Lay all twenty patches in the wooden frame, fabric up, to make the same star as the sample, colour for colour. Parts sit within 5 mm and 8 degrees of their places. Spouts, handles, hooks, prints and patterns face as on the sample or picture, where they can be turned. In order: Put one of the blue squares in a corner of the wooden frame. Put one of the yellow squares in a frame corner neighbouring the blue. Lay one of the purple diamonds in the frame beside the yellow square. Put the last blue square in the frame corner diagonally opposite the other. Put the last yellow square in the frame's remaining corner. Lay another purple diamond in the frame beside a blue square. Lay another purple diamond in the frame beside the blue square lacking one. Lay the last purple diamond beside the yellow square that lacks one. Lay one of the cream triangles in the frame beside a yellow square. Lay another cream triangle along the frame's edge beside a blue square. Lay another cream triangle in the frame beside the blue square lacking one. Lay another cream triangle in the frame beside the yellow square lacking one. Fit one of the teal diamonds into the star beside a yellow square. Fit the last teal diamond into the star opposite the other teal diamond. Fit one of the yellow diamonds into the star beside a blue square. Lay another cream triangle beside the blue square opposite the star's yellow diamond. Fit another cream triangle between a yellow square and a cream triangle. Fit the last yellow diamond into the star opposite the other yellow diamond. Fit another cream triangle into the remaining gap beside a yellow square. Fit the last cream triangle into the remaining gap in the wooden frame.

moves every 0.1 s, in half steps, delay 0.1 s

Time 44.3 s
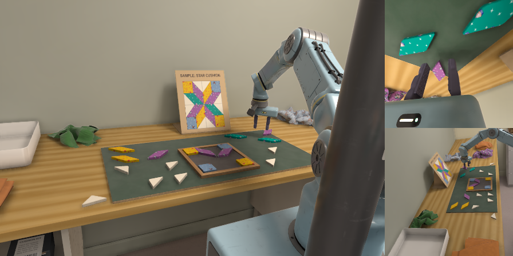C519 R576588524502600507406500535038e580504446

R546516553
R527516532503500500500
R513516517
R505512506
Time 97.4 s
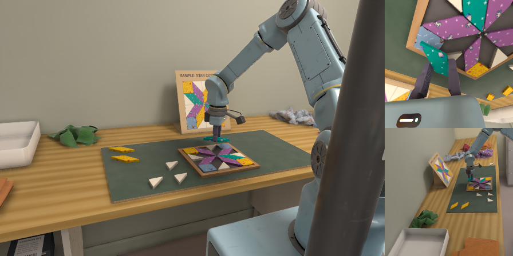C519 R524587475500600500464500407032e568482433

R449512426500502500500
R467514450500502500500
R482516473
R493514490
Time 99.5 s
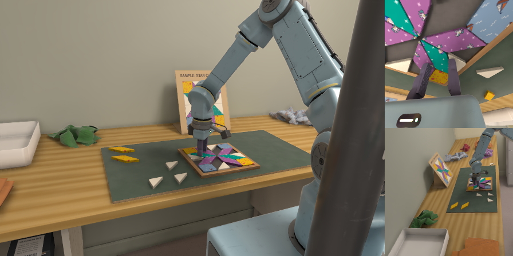C519 R511592458500600500462500408038e556480430

R469478506
R443484508
R417490510
R403496514
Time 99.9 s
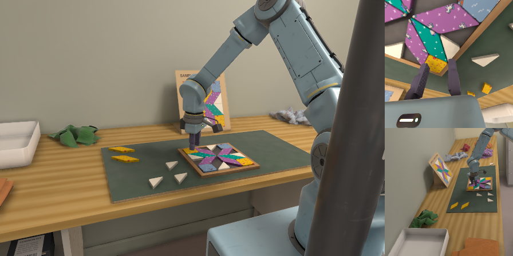C519 R502588459500600500462500408039e553479429

R394500516e437544516
R391500515
R393500514
R391500515
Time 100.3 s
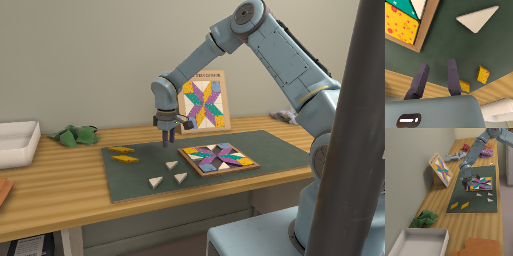C519 R479588462500600500462500408039e539488431

R389502517
R391502515
R401504512
R410506514
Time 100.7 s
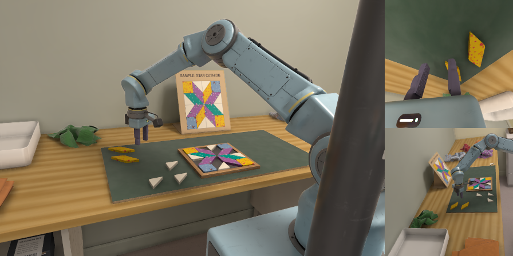C519 R455588466501600500462500408039e521501430

R424510513
R440514510
R465516507
R484516502
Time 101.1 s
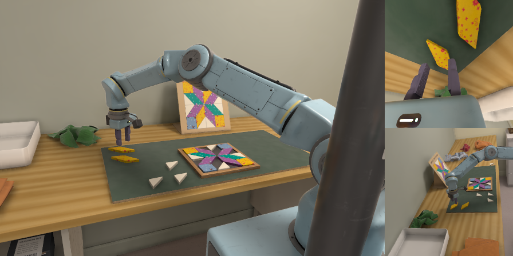C519 R439591468501600500462500408039e506517426

R497512502
R500508500
hold
hold
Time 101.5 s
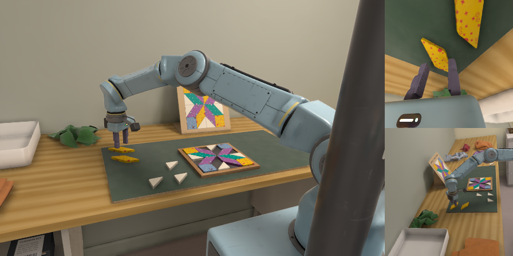C519 R438593468500600500462500408039e504520426

hold
R500506503498498501500
R501512504
R501516504
R501516502
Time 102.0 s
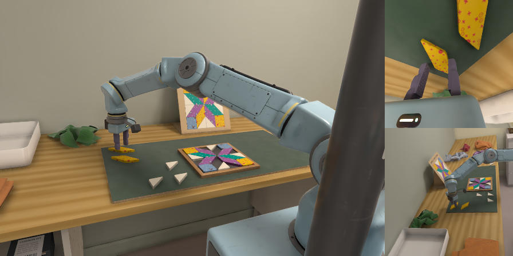C519 R439595469500600499462499407039e504522426

R500512500
R500506500500500500491
hold
hold
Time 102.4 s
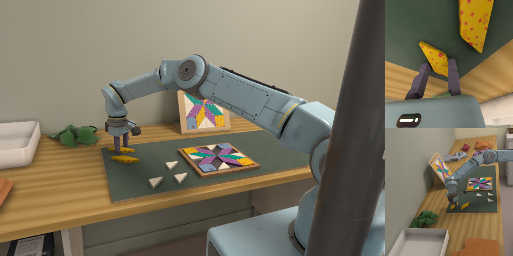C519 R439597469500600499463499407033e504523427

hold
R500498500
R500490500500500500497
R500482500
R503472500502502499500
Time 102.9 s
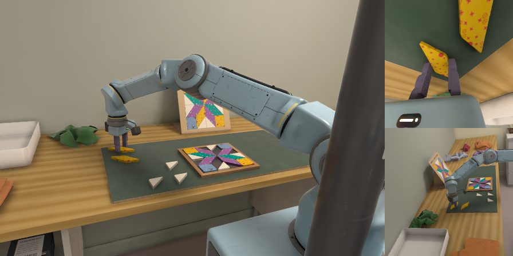C519 R438596469500600499463499407032e504523426

R511464502502506499500
R537466502500518500500
R565472506498534501500e558434524
R590484509499548498500e577428522
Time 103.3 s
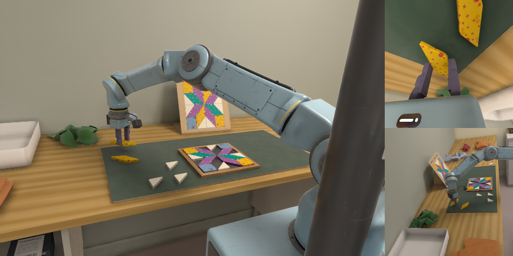C519 R442589469500600500456500410032e508515427

R607494509499558498500
R620498509500564500500
R624498508500566500500
R627500509499568498500
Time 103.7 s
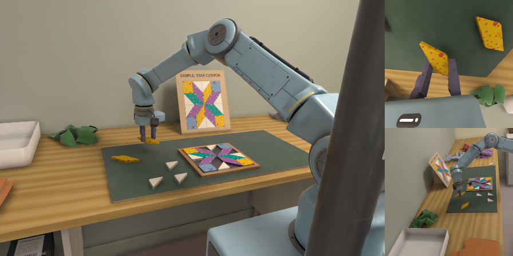C519 R465587471500600500423500436032e525498431

R626500510499568498500
R626500510500568500500
R624500508500566500500e566460495
R623504509499566498500
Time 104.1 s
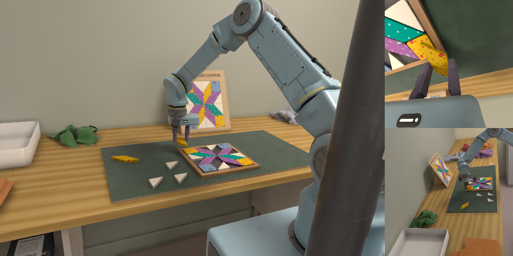C519 R493587473500600500401500484032e541486430

R618508510499562498500
R592510508500550500500
R565514506500536500500
R535516503500518500500
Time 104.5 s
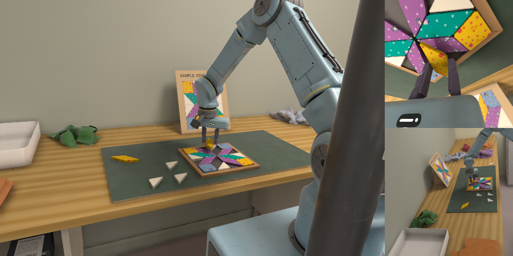C519 R518588475500600500404500529032e552480429

R513514500500506500500
R503510500
R500506500
R500504500500500500500
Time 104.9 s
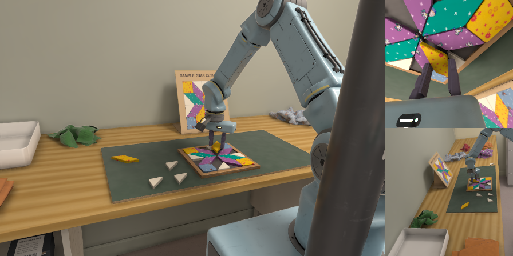C519 R523591475500600500407500538032e554480429

hold
hold
hold
R500502500
R499504498
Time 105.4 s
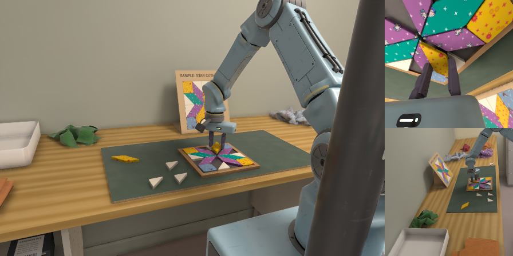C519 R523592475500600500407500538032e554481430

R499508498
R499510498
R500508500
R500504500500502500510
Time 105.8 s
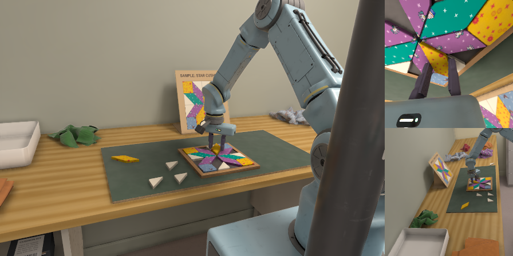C519 R523594475500600500407500538032e553481430

R500502500500502500503
R500500500
R500494500
R500488500
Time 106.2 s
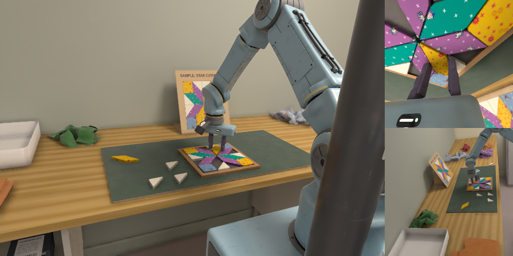C519 R523594475500600500408500539035e553482430

R496482498
R491478494
R474478482500498500500
R453482468
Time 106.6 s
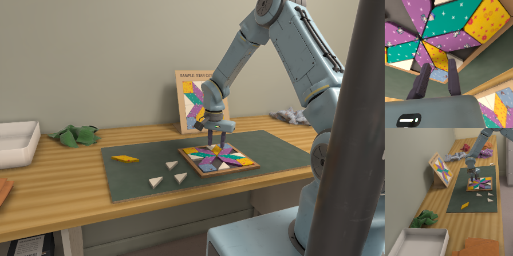C519 R521590474500600500408500538035e553479429

R432490454
R418496445
R410500438e446496476
R409500436500498500500e446500476
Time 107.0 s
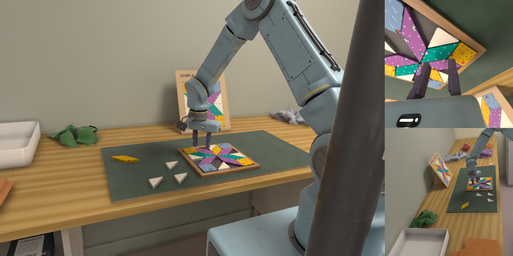C519 R505588463500600500407500538035e544477423

R410504438
R415508442
R434512457
R455514471
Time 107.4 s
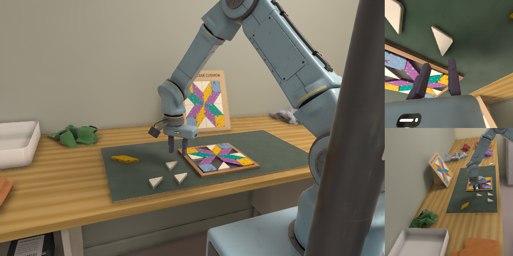C519 R486589450500600500407500537035e532477417

R477516483
R491514492500498500500
R499510498
R500506500
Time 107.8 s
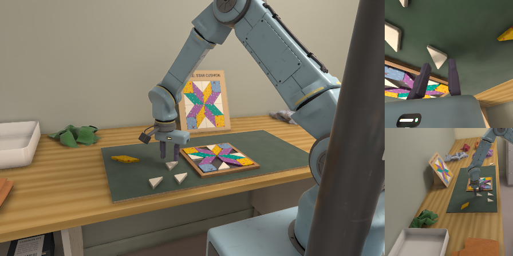C519 R482592447500600500407500536035e526480416

R501504502
hold
hold
hold
R502506499
